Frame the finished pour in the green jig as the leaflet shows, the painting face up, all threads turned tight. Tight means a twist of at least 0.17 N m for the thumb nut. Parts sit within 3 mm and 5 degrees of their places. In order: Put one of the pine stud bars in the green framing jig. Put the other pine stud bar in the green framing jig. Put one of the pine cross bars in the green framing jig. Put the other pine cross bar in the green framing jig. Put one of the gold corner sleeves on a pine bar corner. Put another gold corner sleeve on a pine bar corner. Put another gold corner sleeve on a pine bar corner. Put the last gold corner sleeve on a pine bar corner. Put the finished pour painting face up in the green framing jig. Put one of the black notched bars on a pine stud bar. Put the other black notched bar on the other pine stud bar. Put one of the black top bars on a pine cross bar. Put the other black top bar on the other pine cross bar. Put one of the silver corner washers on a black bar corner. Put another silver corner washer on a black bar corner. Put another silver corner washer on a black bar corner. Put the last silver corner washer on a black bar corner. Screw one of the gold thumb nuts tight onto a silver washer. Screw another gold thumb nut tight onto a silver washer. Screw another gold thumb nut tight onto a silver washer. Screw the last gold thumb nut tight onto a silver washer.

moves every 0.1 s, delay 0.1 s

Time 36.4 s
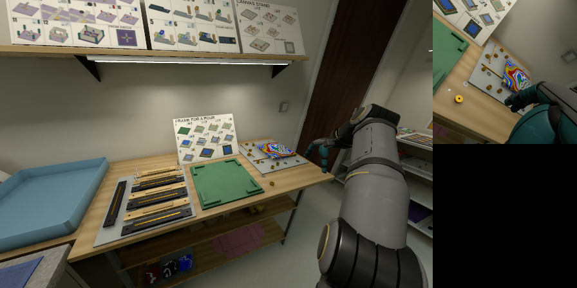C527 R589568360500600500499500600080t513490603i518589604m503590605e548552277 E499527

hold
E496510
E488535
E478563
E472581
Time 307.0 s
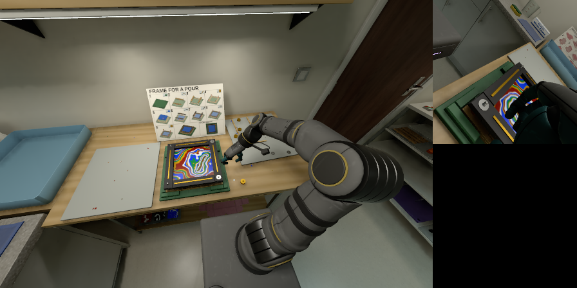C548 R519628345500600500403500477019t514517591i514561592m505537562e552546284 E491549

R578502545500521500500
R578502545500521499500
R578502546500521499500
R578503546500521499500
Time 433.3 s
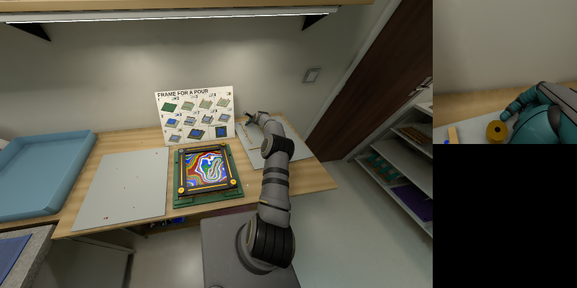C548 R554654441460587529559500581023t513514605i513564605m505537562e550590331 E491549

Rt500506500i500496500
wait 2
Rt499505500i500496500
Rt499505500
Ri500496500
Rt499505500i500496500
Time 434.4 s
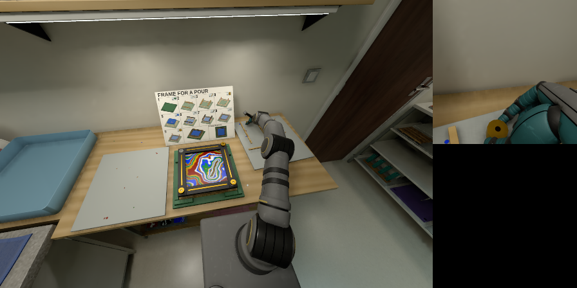C548 R554654441460587529559500581010t514523605i513556605m505537562e550590331 E491549

Rt500518494i502482494m500500497
R500498500t501520493i503481493
R500494500i503481493m500500497
R500490500t501516495i503484495m500500497
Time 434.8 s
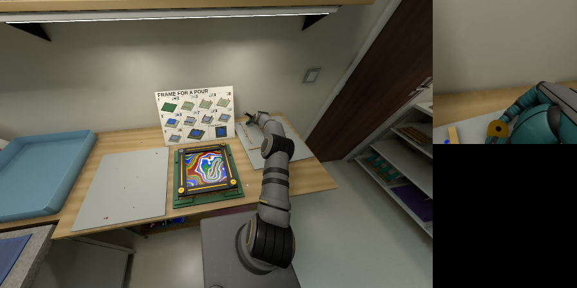C548 R554654441460587529559500581008t514525604i513555605m505537560e550590331 E491549

R500485500t500510497i501490497
R500486499t500508498i501492498m500500497
R500490499
Rm500500498
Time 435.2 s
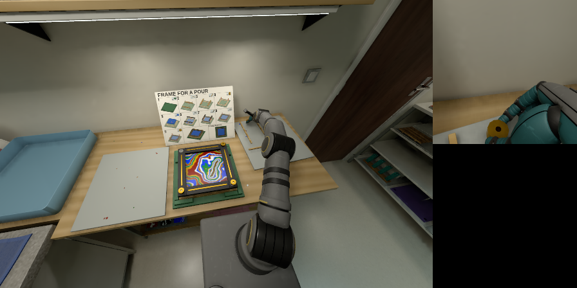C548 R553650441460587529559500581009t513524604i513555605m505537556e550587330 E491549

Rm500500498
hold
hold
R500486500m500501498
R501471499
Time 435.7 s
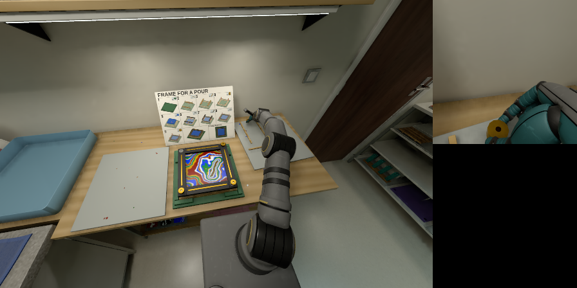C548 R553649441460587529559500581009t513524604i513555605m505537554e550587330 E491549

R502453492
R504443481
R507451461
R510467442t501510497i501490497
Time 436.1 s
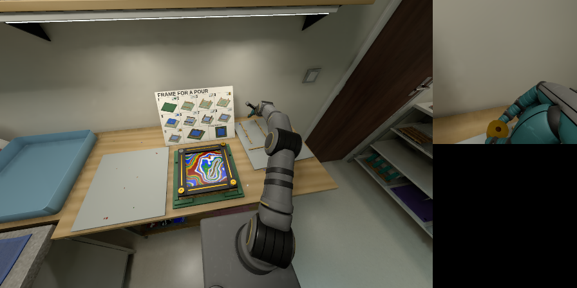C548 R554635438460587530559500581009t513524604i513555605m505538552e550579327 E491549

R512485428t501512497i502488497
R513496422t501514496i502486496
R513503420t502516495i503485495
R512505422t502518494i503483494
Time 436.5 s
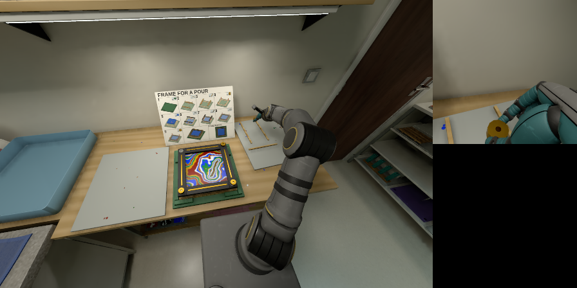C548 R558630413460586530559499581009t513525604i513555605m505538552e554557306 E491549

R510506432499499500500t502520493i503481493
R508505445
R505503465
hold
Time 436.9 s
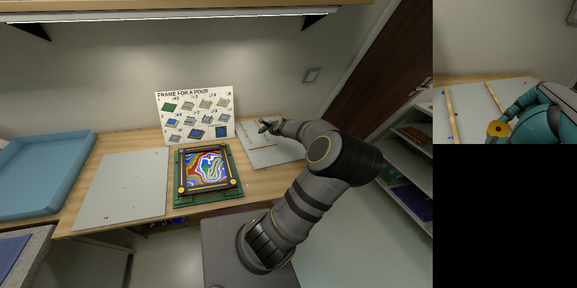C548 R561631395460587530559499581008t514525604i513555605m505538552e557551294 E491549

Rt502516495i503484495
Rt501510497i502490497
Rt501508498i501492498
hold
